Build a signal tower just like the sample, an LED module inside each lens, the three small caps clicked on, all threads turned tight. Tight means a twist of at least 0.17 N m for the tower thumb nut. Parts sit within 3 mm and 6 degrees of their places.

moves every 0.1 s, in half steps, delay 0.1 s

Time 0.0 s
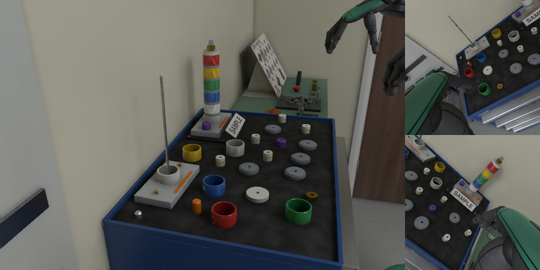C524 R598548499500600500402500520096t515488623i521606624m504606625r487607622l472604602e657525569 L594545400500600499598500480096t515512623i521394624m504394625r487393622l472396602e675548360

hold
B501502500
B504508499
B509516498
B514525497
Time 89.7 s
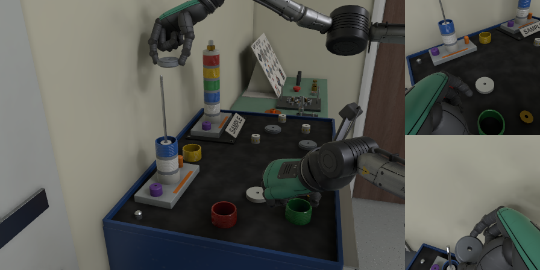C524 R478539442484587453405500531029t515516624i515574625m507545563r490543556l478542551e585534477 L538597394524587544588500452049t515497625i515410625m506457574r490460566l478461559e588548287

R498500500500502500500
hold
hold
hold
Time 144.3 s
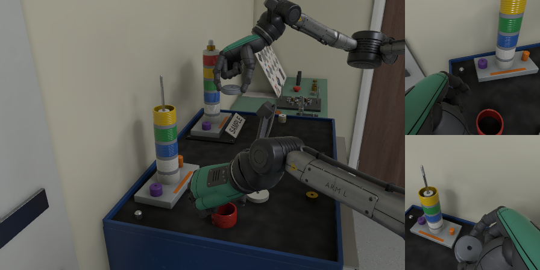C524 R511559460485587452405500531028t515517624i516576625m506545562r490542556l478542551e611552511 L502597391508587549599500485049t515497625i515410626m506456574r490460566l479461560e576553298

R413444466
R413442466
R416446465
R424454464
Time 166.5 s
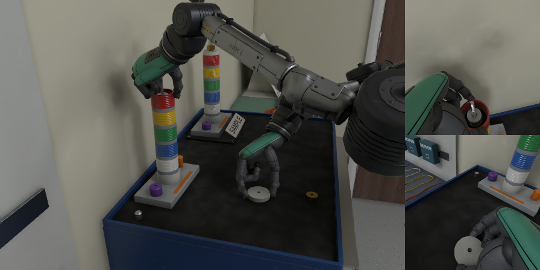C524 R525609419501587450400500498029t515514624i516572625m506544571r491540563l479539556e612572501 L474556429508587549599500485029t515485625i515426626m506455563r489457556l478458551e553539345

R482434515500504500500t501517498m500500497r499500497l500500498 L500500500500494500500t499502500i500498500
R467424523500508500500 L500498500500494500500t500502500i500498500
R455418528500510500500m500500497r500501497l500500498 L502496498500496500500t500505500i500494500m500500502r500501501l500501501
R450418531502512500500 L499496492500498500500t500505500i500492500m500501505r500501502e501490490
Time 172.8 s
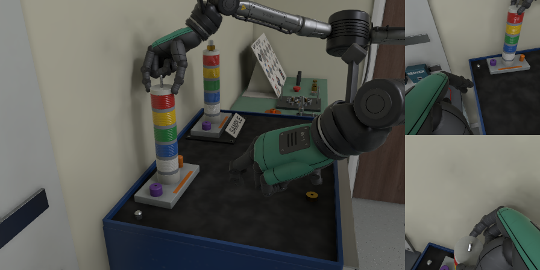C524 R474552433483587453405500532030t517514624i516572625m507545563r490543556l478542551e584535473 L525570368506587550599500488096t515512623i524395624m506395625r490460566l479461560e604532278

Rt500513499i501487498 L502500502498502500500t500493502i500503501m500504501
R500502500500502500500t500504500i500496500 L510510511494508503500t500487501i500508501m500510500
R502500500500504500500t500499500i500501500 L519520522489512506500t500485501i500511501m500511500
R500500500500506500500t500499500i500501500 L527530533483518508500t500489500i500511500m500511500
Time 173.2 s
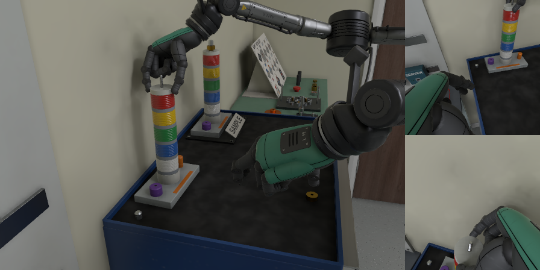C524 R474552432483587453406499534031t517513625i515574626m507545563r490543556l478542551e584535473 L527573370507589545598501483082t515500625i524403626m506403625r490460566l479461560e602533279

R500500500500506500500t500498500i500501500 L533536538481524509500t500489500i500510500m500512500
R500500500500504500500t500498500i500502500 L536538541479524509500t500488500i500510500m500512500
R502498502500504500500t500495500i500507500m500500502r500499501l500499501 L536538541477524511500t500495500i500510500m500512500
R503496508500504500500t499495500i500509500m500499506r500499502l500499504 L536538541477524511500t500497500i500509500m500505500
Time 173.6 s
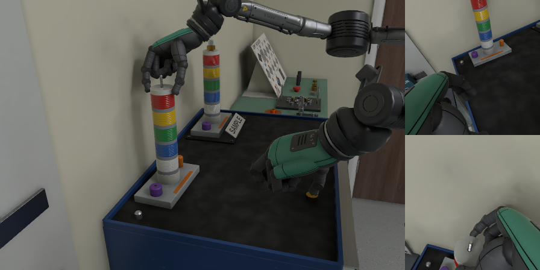C524 R474552433481587454407500537035t517510625i515576626m507545563r490543556l478542551e584535473 L533580377508595531594503467057t515488625i524415626m506416625r490460566l479461560e598536280

R506496517t499498500r500498506l500499503e504510512 L538540543479524511500t500498500i500504500m500504500
R518496532t499502500m500500506r500499504l501499505 L538540543479524509500t500497500i500503500
R533498546m500500506l501499504 L538538541479524509500t500499500
R555502559r500498503l501499504 L536536540481524509500t500494499i499505499m500504499r500500499l500500499e460528532
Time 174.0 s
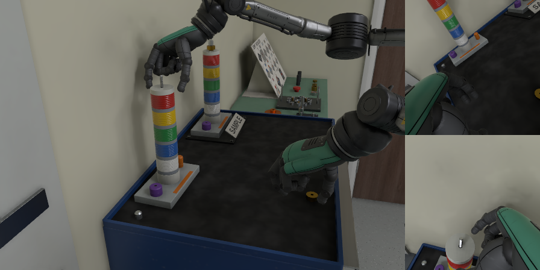C524 R477551438480587454408499538040t516508625i515584626m507544570r490541561l478540556e585537477 L541590385505599514586503450049t515485625i524422626m506422626r490460566l479461560e589543285

R575512564r500498503 L531532536483520508500t500499500i500500499m501500500r501500500l500499500e462524531
R587518563r500499503 L526524527485516508500i500499500m500499500l500499500
R591518558500500498500m500500501 L519516518491512505500l500500501
R590518554r500501501 L509508509496506503500r499500500l500501500
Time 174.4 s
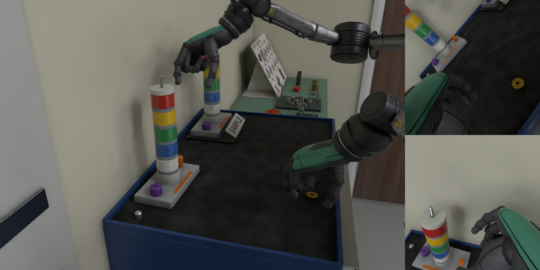C524 R493554451479586454408499539039t515509625i515584626m507544574r490539564l478539559e595545497 L547596392500600501578500438047t515484625i524423625m506422625r491460566l479460560e581549291

R590522552r500501501
R590522552r500501501
R590522554500500498500
R590522554
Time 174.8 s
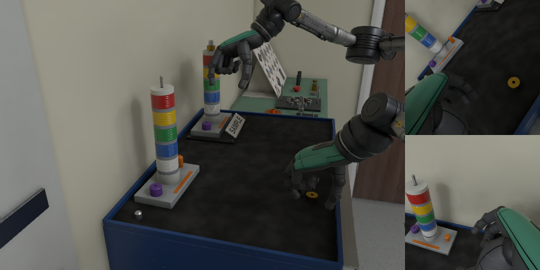C524 R513559463479587454408499539039t515509625i515584626m506544574r490540565l479539559e612550513 L548597392500600500577500437047t515484625i524422626m506422625r490460566l478461560e580550292

R592522552
R592522552
R590522552
R590522552
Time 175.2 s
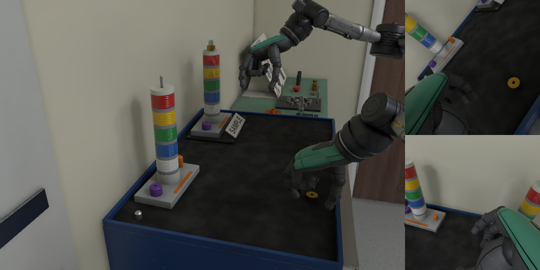C524 R535564476479587455408499540039t515509625i515584626m506544574r490540566l479539559e641548526 L548597392500600500577500437047t515484625i524422626m506422625r490460566l478461560e580550292

R590522552498500498500
R583520549
R572516543
R557512533500500498500
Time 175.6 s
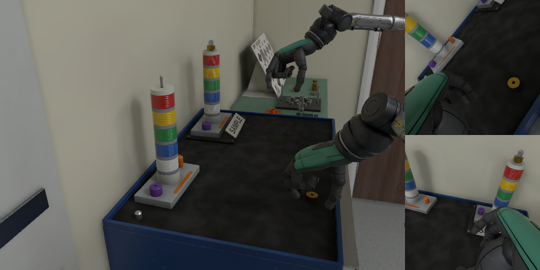C524 R551568485479586454408499540039t515509625i515584626m506544574r490540566l479539559e661539528 L548597392500600500577500437047t515484625i524422626m506422625r490460566l478461560e580550292

R539510523
R520506513
hold
hold
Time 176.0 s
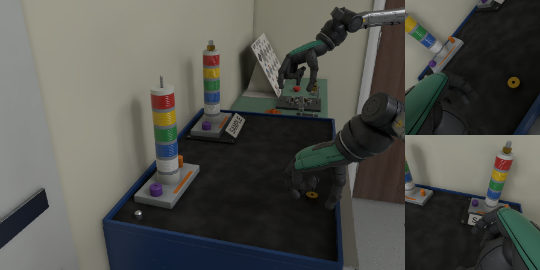C524 R558570490479587455409499540039t515509625i515584626m506544574r490540566l479539559e673530526 L548597392500600500577500437047t515484625i524422626m506422625r490460566l478461560e580550292

hold
B500499500
B500493500
B500481500
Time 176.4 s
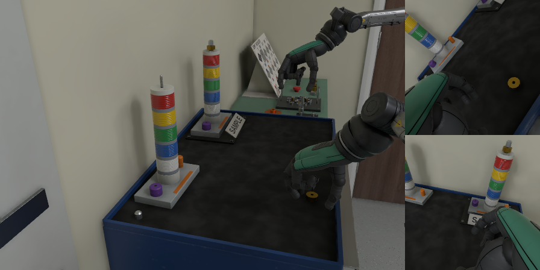C524 R558570490480587454409500540039t515509625i515584626m506544574r490540566l479539559e673530526 L548597392500600500577500437047t515484625i524422626m506422625r490460566l478461560e580550293

L503498506498500500500 B500469500
L504498514 B500463500
B500462500
B500466500
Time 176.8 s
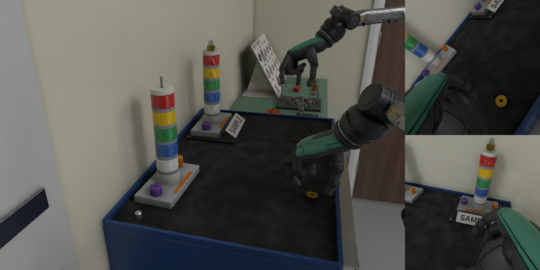C524 R562570504479587454409500540039t515509625i515584626m506544574r490540566l479539559e676530537 L552597406500600500577500437047t515484625i524422626m506422625r490460566l478461560e583550304

B500475500
B500489500
hold
R498496488
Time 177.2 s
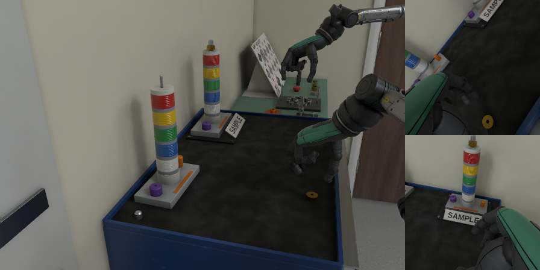C524 R564570513479586454409500540039t515509625i515584626m506544574r490540566l479539559e679530547 L554597415500600499577500437047t515484625i524422626m506422625r490460566l478461560e586550315

hold
hold
hold
hold
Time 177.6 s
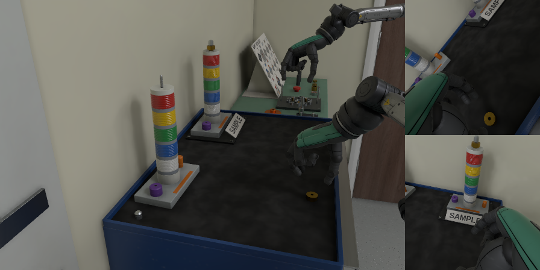C524 R564570511479587454409500540039t515509625i515584626m506544574r490540566l479539559e679530547 L554597414500600500577500437047t515484625i524422626m506422625r490460566l478461560e586550314

hold
hold
L501528494t500494500i500505500m500505500
L503556494
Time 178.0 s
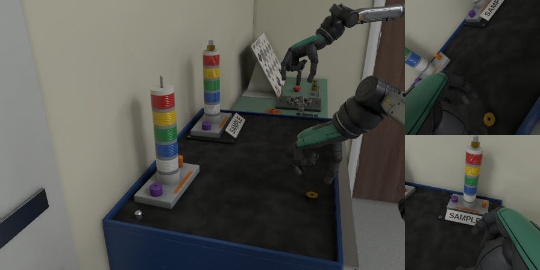C524 R564570511479587455409500540039t515509625i515584626m506544574r490540566l479539559e679530547 L554599413500600500577500437045t515483625i524424626m506423625r490460566l478461560e587551314

L503556495t500495500i500505500m500505500
L502542498502500500500t500495500i500505500m500505500
L500528498t500496500i500506500m500505500
L500518498t500495500i500506500m500505500
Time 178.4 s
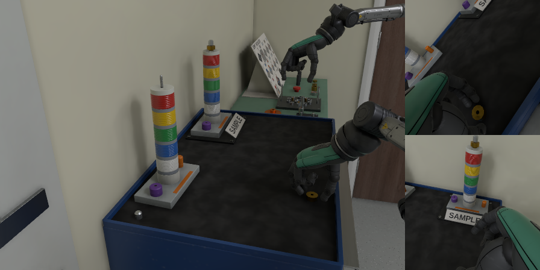C524 R564570512479587454409500540039t515509625i515584626m506544574r490540566l479539559e679530547 L554609413500600500577500436032t515477625i524430626m506429625r490460566l478461560e588553314

Lt500495500i500506500m500505500
L502502500t500495500i500506500m500505500
Lt500494500i500506500m500505500
Lt500497500i500501500m500505500
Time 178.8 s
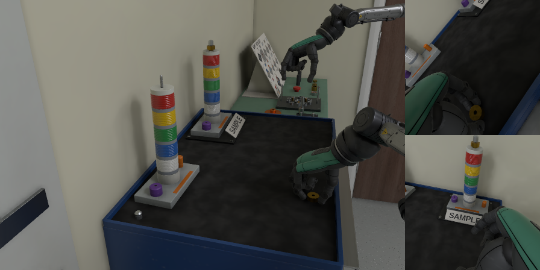C524 R564570511479587454409500540039t515509625i515584626m506544574r490540566l479539559e679530547 L554610413500600500577500436021t515472625i524437626m506436625r490460566l478461560e588554313

Lt500499499m500505500
Lt501496499i499504499m500501500
L500498500t501489497i499508498m500502498r500500499l501499499
L500498500t501482495i499510497m500505497r500500497l501500497
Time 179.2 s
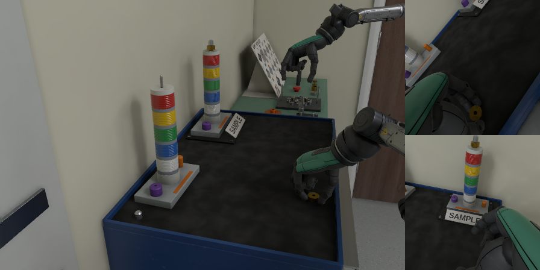C524 R564570511479587454409500540039t515509625i515584626m506544574r490540566l479539559e679530547 L554610413500600500577500437019t515472625i524438626m506439626r490460566l478461560e588554313

Lt502479494i498511497m500507497l501500497
Lm500508497r500500497l501500497
Lt503482495r500500497l501500497
Li498512496
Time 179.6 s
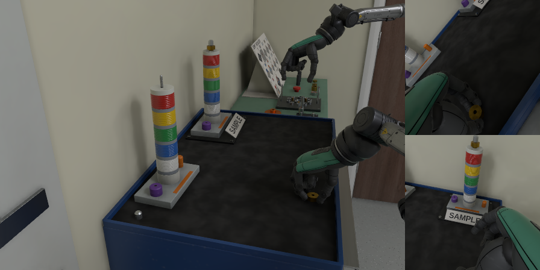C524 R564570511479587454409500540039t515509625i515584626m506544574r490540566l479539559e679530547 L554610413500600500577500437017t514470624i524438626m506438625r490460562l479461556e588554313

Lr500499497l500500498
L500496500
L500484500i498511496r500499497l500499498
L498468500
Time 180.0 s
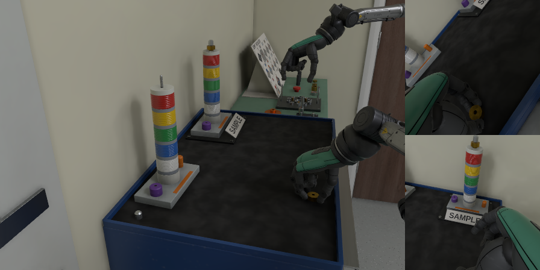C524 R564570511479587454409500540039t515509625i515584626m506544574r490540566l479539559e679530547 L554609413500600500577500437017t515470625i524438626m506439625r490459559l479461554e588554313

L486452500500496500500
L470438500500494500500t502481494r500499498l500499499
L450432503498490500500
L434430505498486500500
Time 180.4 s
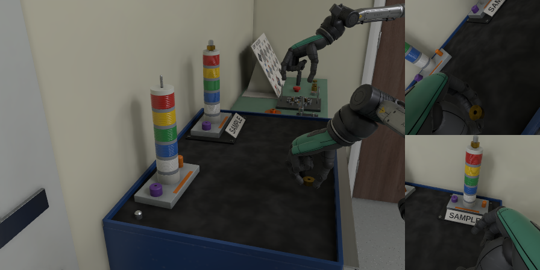C524 R564570511479587454409500540039t515509625i515584626m506544574r490540566l479539559e679530547 L550598413500600500579500439016t515470625i524439626m506439625r490458557l478459552e587551314

L426432508500484500500r499498499l500499499
L424434506500484500500e464484531
L422434505500484500500
L422434505500484500500
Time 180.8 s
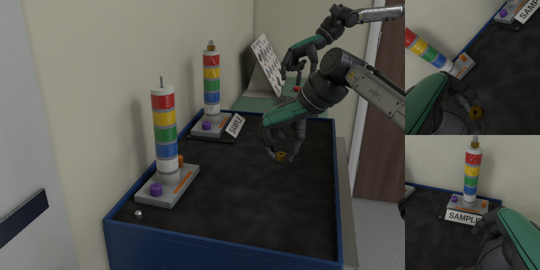C524 R564570511479587454409500540039t515509625i515584626m506544574r490540566l479539559e679530547 L533583414500600500586500449016t514470625i524439626m506439625r489457556l478458551e580549320

L422436507498484500500
L422436507498484502500
L420438507500484502500
L420438507500484502500
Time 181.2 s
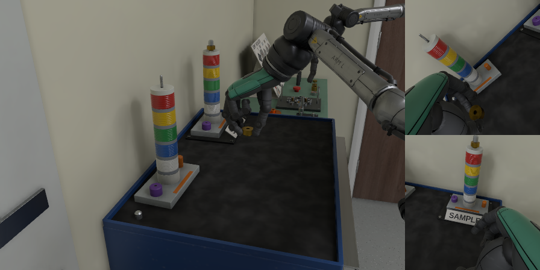C524 R564570511479587454409500540039t515509625i515584626m506544574r490540566l479539559e679530547 L516569415500600500592500460016t514470625i524439626m506439625r489457556l478458551e571545329

L422438507500484502500
L420438507498484502500
L420438509498484502500e472460560
L420438509500484502500
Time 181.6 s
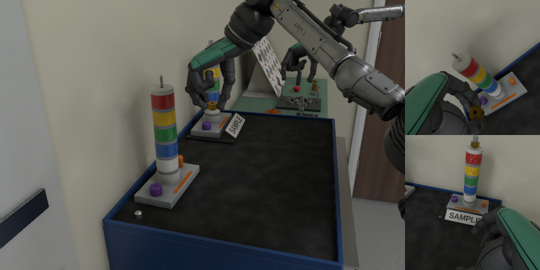C524 R564570511479587455409500540039t515509625i515584626m506544574r490540566l479539559e679530547 L499555417501600500596499471016t514470625i524439626m506439625r489457556l478458551e564540341

L418438509500484502500
L421440511498484502500
L426446516498486502500
L436458521501486504500
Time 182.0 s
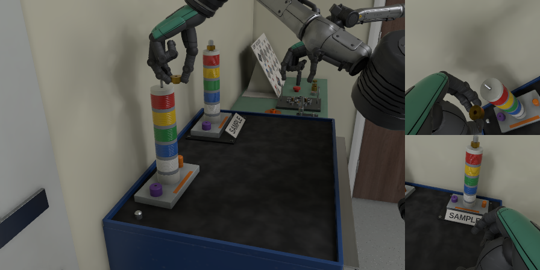C524 R564570511479587455409500540039t515509625i515584626m506544574r490540566l479539559e679530547 L481542419501600500598499482016t514470625i524439626m506439625r489457556l478458551e560530357

L459480526499488504500
L484500528499492504500
L495506519
hold
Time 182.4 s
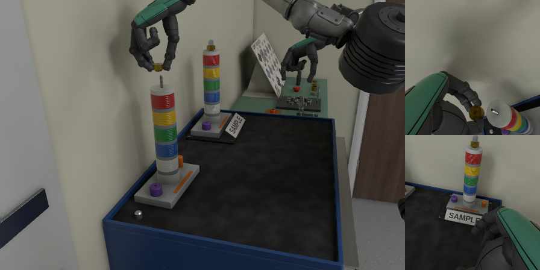C524 R564570512479587454409500540039t515509625i515584626m506544574r490540566l479539559e679530547 L474539424500600500599500489016t514470625i524439626m506439625r489457556l478458551e559524372

hold
Lt504481494
L500500502
L501504510
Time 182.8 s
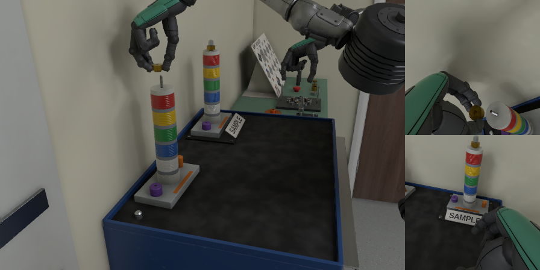C524 R564570511479587454409500540039t515509625i515584626m506544574r490540566l479539559e679530547 L474539424500600500599500489016t515470625i524438626m506439625r489457556l478458551e559524373

L504508518
L504510518
L502508512
L501506506
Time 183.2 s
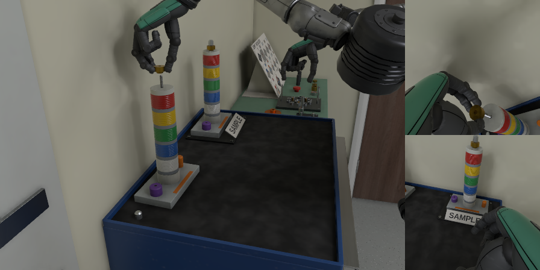C524 R564570511479587454409500540039t515509625i515584626m506544574r490540566l479539559e679530547 L474541428499600500599501489016t516470625i524438626m506439625r489457556l478458551e559525375

L500506502
L502506500
L502506500t501481494
L500508500
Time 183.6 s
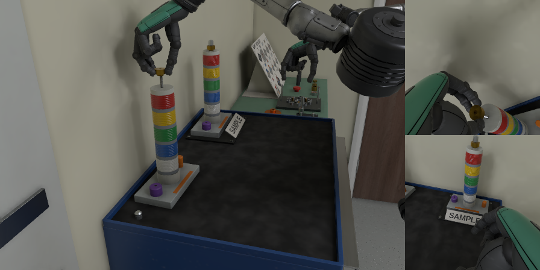C524 R564570511479587454409500540039t515509625i515584626m506544574r490540566l479539559e679530547 L474542428499600500599501489016t516470625i524438626m506439625r489457556l478458551e559525374

L500510500
L500508498
hold
hold
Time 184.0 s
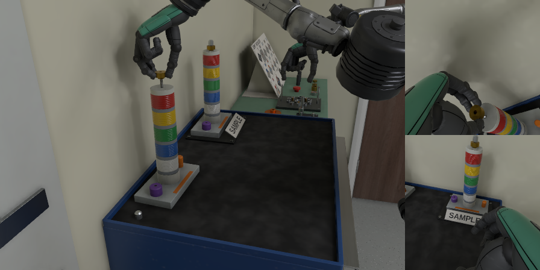C524 R564570512479587454409500540039t515509625i515584626m506544574r490540566l479539559e679530547 L474544428499600500599501489016t515470625i524438626m506439625r489457556l478458551e559526374

hold
L500512498
L500524498
L500522498
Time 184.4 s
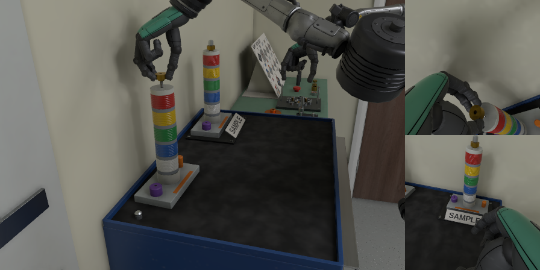C524 R564570512479587454409500540039t515509625i515584626m506544574r490540566l479539559e679530547 L475546428499600500599501489016t515470625i524438626m506439625r489457556l478458551e559527374

L500512498
L500506498
hold
hold
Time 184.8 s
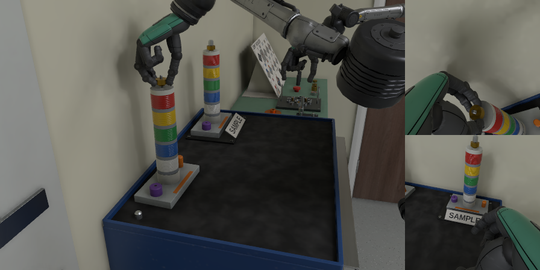C524 R564570512479587454409500540039t515509625i515584626m506544574r490540566l479539559e679530547 L475548429499600500599501489016t515470625i525438626m506439625r489457556l478458551e559529373

L500504500500516498500t501486496i498508497m500505497
L502504500500536498500t500495499i499503499m500502499e500504482
L502506500500560498500t500499500i500501500m500501500
L502504500500580498500i500501500m500501500
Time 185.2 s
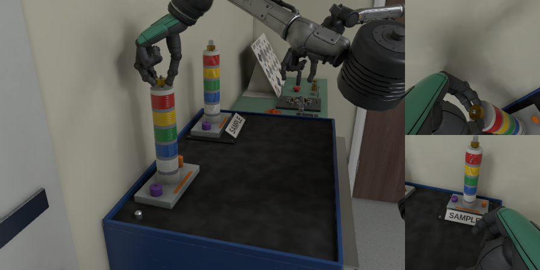C524 R564570511479587454409500540039t515509625i515584626m506544574r490540566l479539559e679530547 L475548429500600500596500471018t515470625i524437626m506438625r489457556l478458551e559529371

L502504500500584498500t500499500
L502502500500582498500
L502500500500560500500
L504500501500528500500i499505499
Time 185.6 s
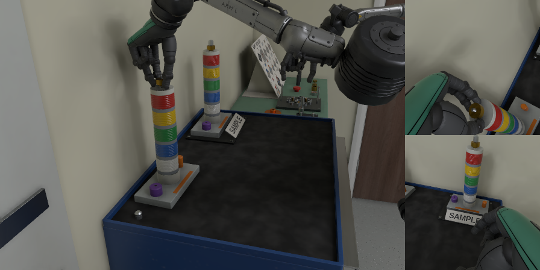C524 R564570511480587454409500540039t515509625i515584626m506544574r490540566l479539559e679530547 L474549428500600500561500421019t515470625i525435626m506439625r489457556l478458551e559527376

hold
Li499506499m500502500
Lt500500499i499505499m500501500
L504500501500496500500t500506499i500499498m500494500
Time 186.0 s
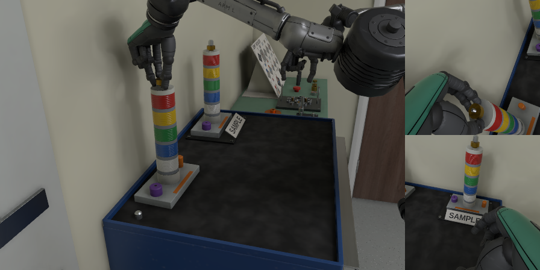C524 R564570511480587454409500540039t515509625i515584626m506544574r490540566l479539559e679530547 L474548428500600500558500419019t515471625i525436627m506439625r489457556l478458551e559526377

L506500501500490500500t500508499i499495498m500490500r500501502l500501501
L506500501500484500500t500506500i499495498m500490500r500502506l501502505
L502498500502474500500t500501500i499496500m500496500r500502504l501502504
L500498500502456500500r500502506l501501506
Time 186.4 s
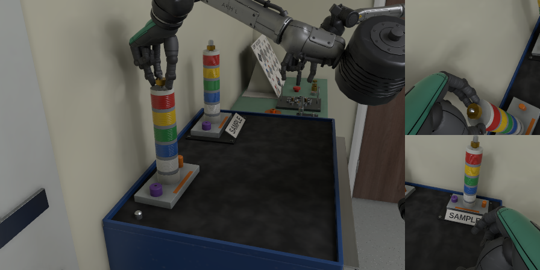C524 R564570511479587454409500540039t515509625i515584626m506544574r490540566l479539559e679530547 L475549429500600500566500425033t515478624i524431624m506429625r490458559l478460554e559528374

L500498500500432502500m500502500r500501505e496504472
L500500502500420502500r500501505l500500504
L500498502500416502500r500500502
L501496504500414500500
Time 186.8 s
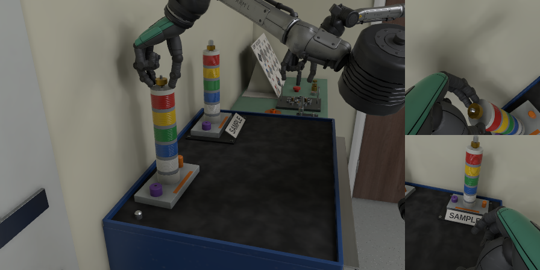C524 R564570511479587454409500540039t515509625i515584626m506544574r490540566l479539559e679529547 L475549428500600500594500467032t515476624i523430625m506430625r490460566l478461559e559530369

L499498504500414500500
L498500502500418500500
L500498502500422500500
L500498502498436500500
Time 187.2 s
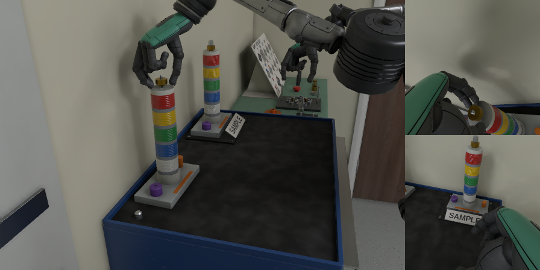C524 R564570511480587454409500540039t515509625i515584626m506544574r490540566l479539559e679530547 L474549429500600501596500529031t515476624i523430625m506430625r490460566l478461560e560526380

L502500502498466500500
hold
hold
L500500498500500500500
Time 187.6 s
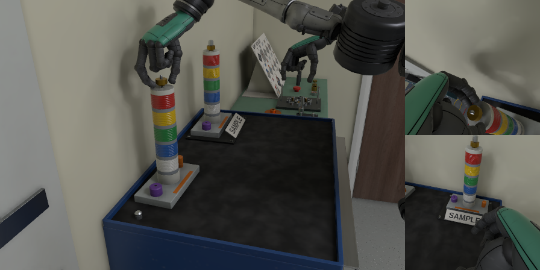C524 R564570512479587454409500540039t515509625i515584626m506544574r490540566l479539559e679530547 L475549429500600500587500549031t515476624i523430625m506430625r490460566l478461560e563523392

Lt500497500i500503500m500504500
L504498501t500496500i500508500m500505500
Lt500496500i500506500m500505500
L502500500500504500500t500497500m500505500
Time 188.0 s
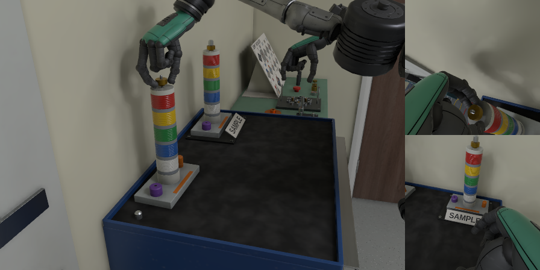C524 R564570511480587454409500540039t515509625i515584626m506544574r490540566l479539559e679530547 L475548429500600500587500549024t515473624i524435625m506434625r490460566l478461560e563523392

Lt500497500i500499500
Lt500497500m500500499
L502500502t499500500i500501500m500502499
Lt500494498i500504499m500505498r500500499l501500499
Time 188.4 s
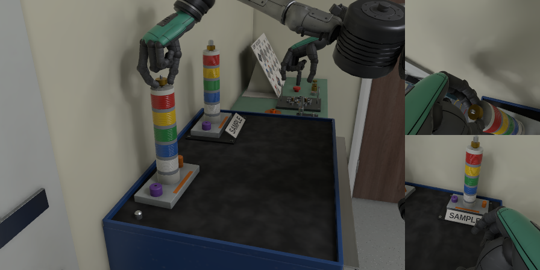C524 R564570511479587454409500540039t515509625i515584626m506544574r490540566l479539559e679529547 L475549429500600500588500548021t515471624i524434625m506436625r490460566l478461560e562523391

Lt501488496i499507498m500508497r500500497l501500497
L500500500500506500500t502485496i499508498m499510497
L502498500500520500500r500500497l501500497
Re502500500 L502498500500540500500r500500497e486510441
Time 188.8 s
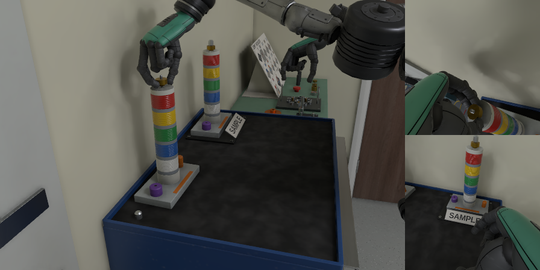C524 R564570511480587454409500540039t515509625i515584626m506544574r490540566l479539559e679529547 L475549429500600500590501545017t515469624i524436625m506437625r490460563l479461557e562524390

L500500498500564498500l501500498
L500500498500580498500t500487496r500499497l500500498
L500500498502584498500l500500498
L500500498502586498500
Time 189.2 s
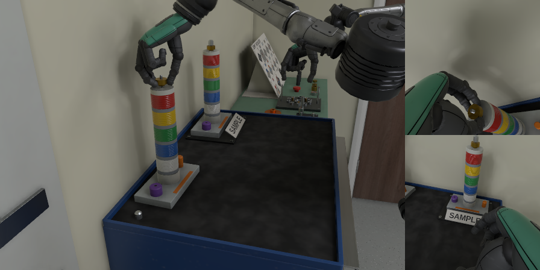C524 R564570511479587454409500540039t515509625i515584626m506544574r490540566l479539559e679530547 L475549429500600499600500496017t517469624i524436625m505438625r490460560l479460554e559527376

L500500498500586498500t498486496r500499498l500499498
L502500498500586498500
L502500500502584498500
L502502500502572500500t498487496r500499498l500499499
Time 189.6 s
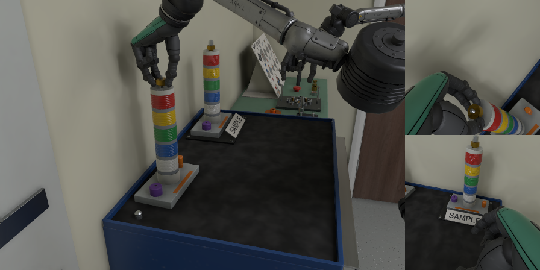C524 R564570511480587454409500540039t515509625i515584626m506544574r490540566l479539559e679530547 L475548429500600499577500437017t516468624i524436625m505438625r490459557l478459552e559530371

L502502500500542500500
hold
hold
hold
